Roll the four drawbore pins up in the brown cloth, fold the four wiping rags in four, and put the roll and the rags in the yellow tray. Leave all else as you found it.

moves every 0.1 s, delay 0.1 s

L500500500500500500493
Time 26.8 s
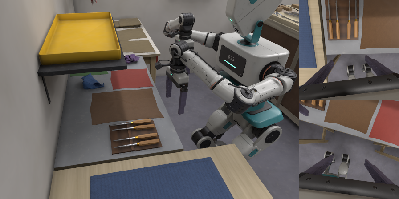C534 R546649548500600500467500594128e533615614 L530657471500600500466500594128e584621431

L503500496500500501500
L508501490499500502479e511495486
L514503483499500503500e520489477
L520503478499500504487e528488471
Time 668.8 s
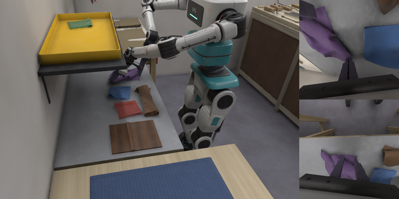C534 R483683593468595499503500400038e498591663 L442682572447579530500535406002e522599498

R498510498
R497508499
R498506500
R499504500500500500497
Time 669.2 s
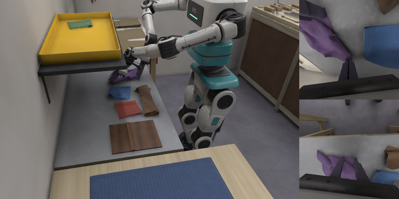C534 R482688592468595499503500400038e498593661 L442683572447579530500535406002e522599498

R500502500500500500496
R500502500500500500508
hold
R500502500500500500503
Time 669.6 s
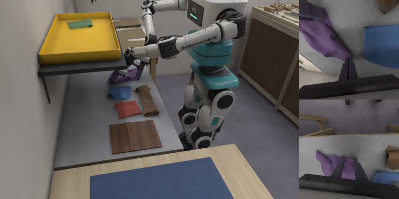C534 R481688592468595499503500400034e498594661 L442682572447579530500535406002e522599498

hold
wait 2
R500502501500500500491
hold
R500502501500500500490
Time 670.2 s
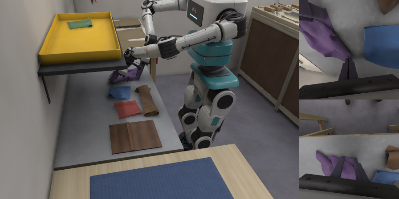C534 R481688592467594499503500400037e498594661 L442682572447579530500535406002e522599498

R500502501500500499496
R501502500500500499504
hold
R501502500500500500497
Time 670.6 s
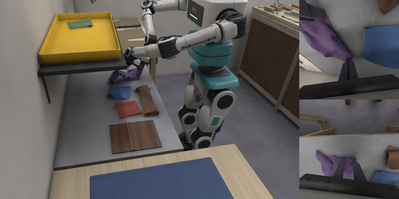C534 R481688592468595499503500400027e498594661 L442682572447579530500535406002e522599498

hold
hold
hold
hold
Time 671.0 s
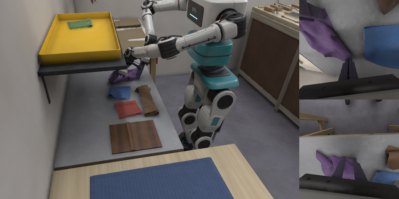C534 R481688592467595499503500400030e498594661 L442682572447579530500535406002e522599498

hold
R501502501500500500492
hold
hold
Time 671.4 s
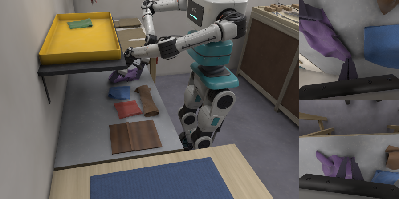C534 R481688592467594499503500400016e498594661 L442682572447579530500535406002e522599498

hold
R500502501500500499494
hold
hold
hold
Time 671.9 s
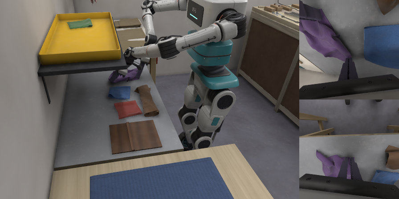C534 R481688592468595499503500400011e498594661 L442682572447579530500535406002e522599498

R501502500500500500496
hold
R501502501500500500503
hold
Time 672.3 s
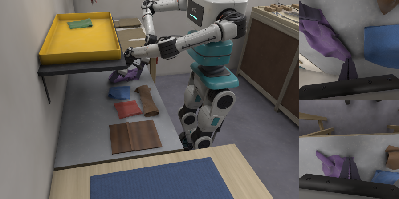C534 R481688592467594499503500400005e498594661 L442682572447579530500535406002e522599498

R501502501500500499495
hold
hold
hold
R500502501
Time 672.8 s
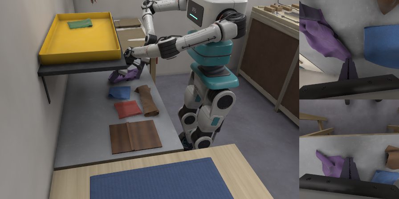C534 R481688592467595498503499400002e498594661 L442682572447579530500535406002e522599498

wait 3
R500502501501500500510
R500502501501500500506
R500502501500500500508
hold
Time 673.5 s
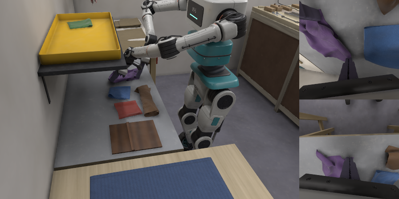C534 R481688592467594499503500400002e498594661 L442682572447579530500535406002e522599498

hold
R501502501500501499497
hold
hold
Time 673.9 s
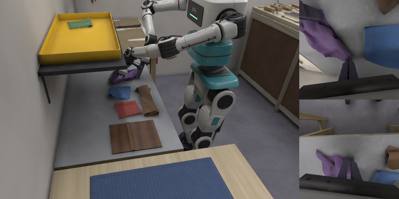C534 R481688592467594498503500400011e498594661 L442682572447579530500535406002e522599498

hold
hold
R501502500500500500505
hold
hold
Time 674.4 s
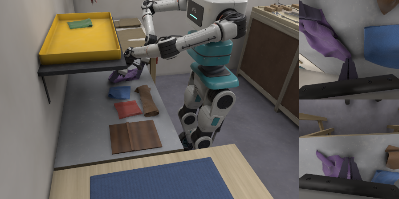C534 R481688592467594499503499400009e498594661 L442682572447579530500535406002e522599498

hold
hold
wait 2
R502502501
R504502501
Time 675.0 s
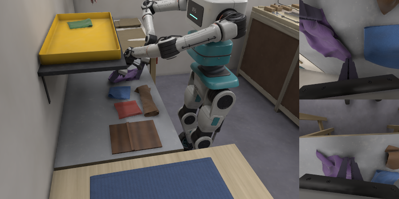C534 R481688592467594499503499400014e498594661 L442682572447579530500535406002e522599498

R506502501
R509502501
R511502501e499499498
R512502501
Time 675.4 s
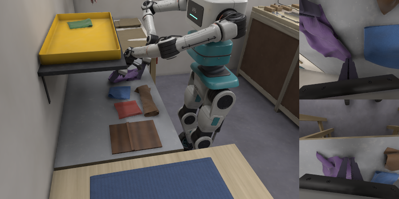C534 R484688592467594498503499400014e498595662 L442682572447579530500535406002e522599498

R513502501
R511502501
R506502501
hold
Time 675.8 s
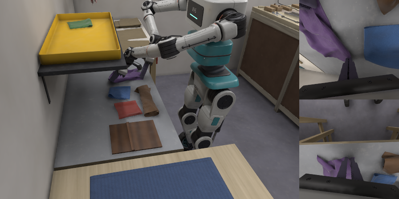C534 R488688592467594498503499400014e498595661 L442682572447579530500535406002e522599498

hold
R502502501501500499495
hold
R501502501500500499495
hold
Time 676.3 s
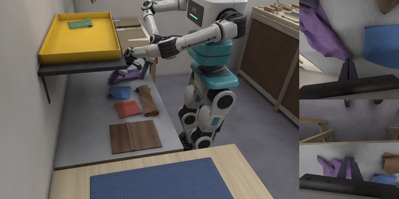C534 R488688592467594499503500400014e498595661 L442682572447580530500535406002e522599498

hold
hold
R500502501501500500497
hold
hold
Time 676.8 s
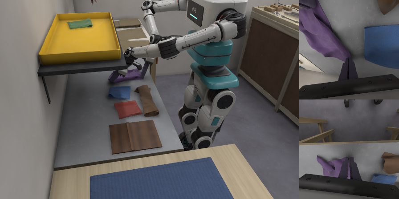C534 R488688592467594498503499400008e498595661 L442682572447579530500535406002e522599498

hold
hold
R500502501500500499505
R500502501500500499495
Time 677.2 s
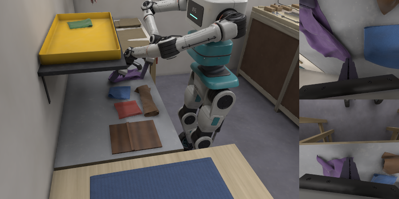C534 R488688592467594499503500400003e498595661 L442682572447579530500535406002e522599498

hold
hold
hold
hold
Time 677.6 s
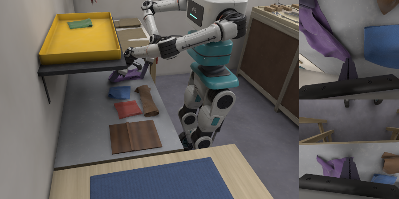C534 R488688592468595498503499400002e498595661 L442682572447579530500535406002e522599498

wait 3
R502499505501497500500 L504498501501497499500
R504495510502494500500 L508495501502495498500
R505490514502491500500 L512491501503492497500
R506487516502488500500 L515489501503490495500e499492495
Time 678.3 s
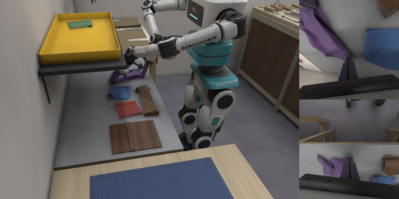C534 R489687594468595498507501400002e499594663 L444682572447580529504536407002e522599497

R507486516502487500500 L516489501503489495500
R506485516502488500500 L517490501503489495500
R505486514502488499500 L516490501503489495500
R505486513502488499500 L515489501503489495500
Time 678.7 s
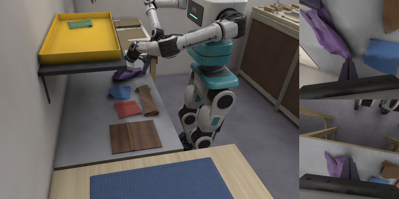C534 R492681601468595495526503403002e503588673 L451677572448582524521540411002e522597495

R505486513502487500500 L515489501503489495500
R505486513502487500500 L516489501503489495500
R504486513502488500500e514485516 L516489500503489495500
R504486512502488500500e515486516 L515490500503489495500
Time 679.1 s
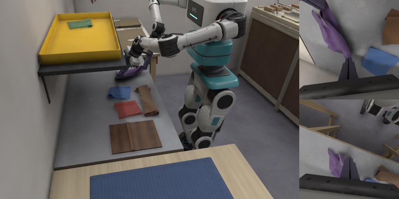C534 R494675607470595491544506410002e510582682 L457672573451585520539542418002e522595494

R504486511503488500500 L514490501503489494500
R503486511503487500500 L515489501503489494500
R503487511502487499500 L516489501503489495500
R503486510502488499500e522502518 L515488500503489496500
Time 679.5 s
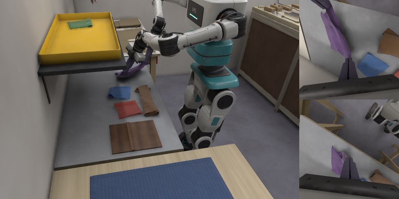C534 R495669611471595490558509419002e517577689 L463668573454587517553542427002e522594493

R502485510502488500500e523503516 L515488501503489495500
R502486510502487500500e521498513 L516488501503489494500e499498502
R501486509502487500500 L516487502503489495500e498494502
R500485509502488500500 L516487501503489495500
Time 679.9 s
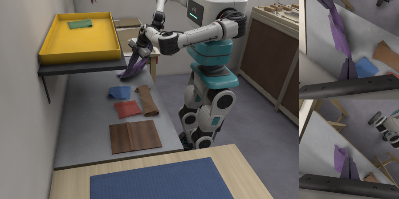C534 R496663616474596487572510432002e527577696 L470662573458590513568541439002e521593493

R500485509502488500500 L516486502503489495500
R500485509502487500500 L517486502503489495500
R500484509502487500500 L516486502503489495500
R501484509503487500500 L516485502503489495500
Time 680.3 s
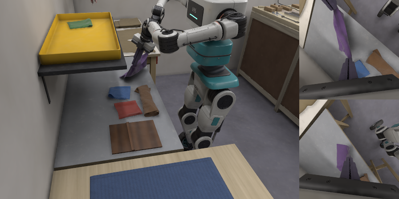C534 R497657620477596485584512447002e535577701 L477656574462592511580538454002e521590493

R502485508503488500500 L517485502503488495500
R502485507502488500500 L517485502502489495500
R500484507502487500500 L517484502503489495500
R500484507502487500500 L518484503503489495500
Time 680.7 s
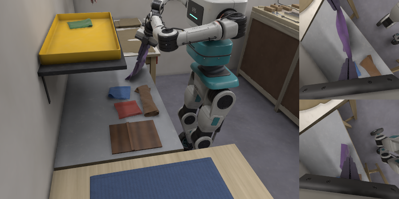C534 R497649624480597484593514467002e541577703 L485649575468594509590534472002e520589495

R501485506502488500500 L518485503503489495500
R502485506502488500500 L519485504503489494500
R502485505502487499500 L519485503503489494500
R502485504503487499500 L519485503503489495500
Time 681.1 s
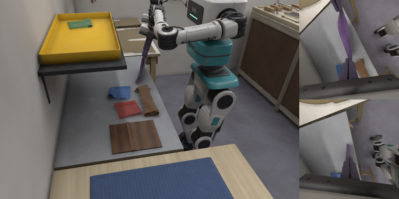C534 R498642626483597483598515486002e545578704 L494642576474596509596527489002e520587496

R502485504503488500500 L520485504503489495500
R502485504502488500500 L522485505503489495500
R502484504502487500500 L522484505503489495500
R502485504502488500500 L521485505503489495500e498488504
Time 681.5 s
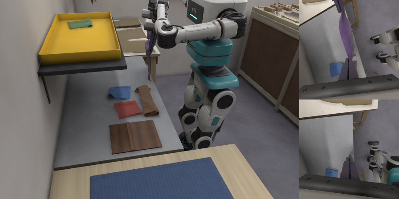C534 R499635628487598483599514505002e545577704 L503635578479597510598520507002e519586498

R502489502502491500500 L517489503502492496500e499483502
R502492501501493500500e498497499 L512492503501495497500e499486501
L507496502501497498500
R500499501
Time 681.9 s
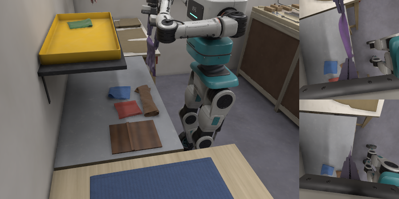C534 R500629629489598484597514520002e544576704 L510629580483598511597515520002e519580499

L499499500
R500500500
hold
L500500500
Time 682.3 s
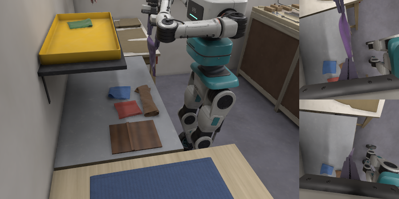C534 R500629630489598484597514521002e545577704 L510629580484598511597514521002e519580499

hold
hold
hold
hold
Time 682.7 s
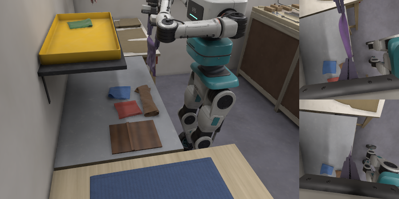C534 R500629630489598484597514521002e545577704 L510629580484598511597514521002e519580499

hold
hold
hold
hold
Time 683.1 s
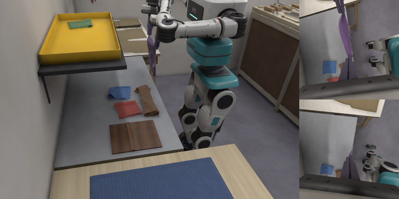C534 R500629630489598484597514521002e545577704 L510629580484598511597514521002e519580499

hold
hold
hold
hold
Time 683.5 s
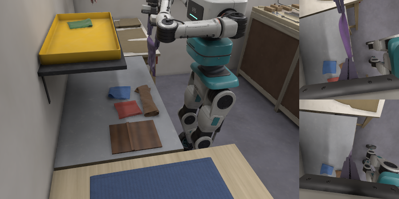C534 R500629630489598484597514521002e545577704 L510629580484598511597514521002e519580499

hold
hold
hold
hold
